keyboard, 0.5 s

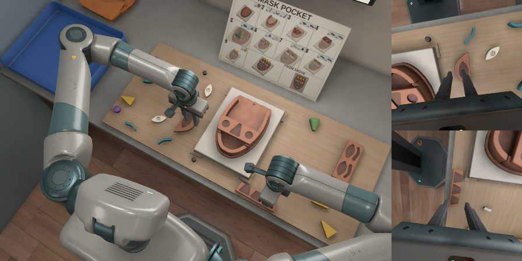R 149 1174 270, -1 100 0, 52 1 85, 50. L -107 1207 561, 0 100 0, -86 0 51, 28. Base. Camera 1264, -7 92 39, 100 8 0

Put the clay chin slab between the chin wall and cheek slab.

L> f16
